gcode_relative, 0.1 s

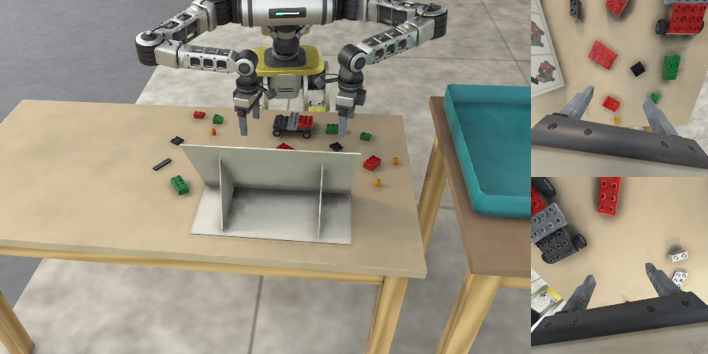R 349 -128 80, 0 0 -100, 93 -37 0, 88. L 439 158 132, -1 0 -100, -93 38 1, 88. Base. Camera 1615 -70 948, -76 -1 -65, 1 100 -3

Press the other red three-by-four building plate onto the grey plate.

T1 G91 G1 X8.8 Y-25.6 Z-0.8 A0.1 B0.0 C-2.0 S88.1
T2 G91 G1 X7.7 Y-15.4 Z-14.6 A-0.2 B-0.2 C-4.1 S87.7
